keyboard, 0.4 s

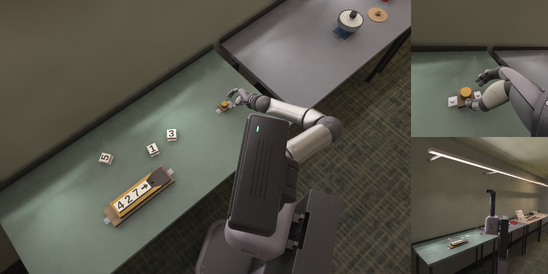R 111 1255 788, -64 77 0, 0 0 100, 42, tips 13 12 105, 19 67 105, 5 66 106, -8 34 55. Base. Camera 1311, 0 90 44, 100 0 0

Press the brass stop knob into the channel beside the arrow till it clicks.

> a15 f17 x5 thumb 0 4 0 index 0 -4 0 middle 0 -5 0
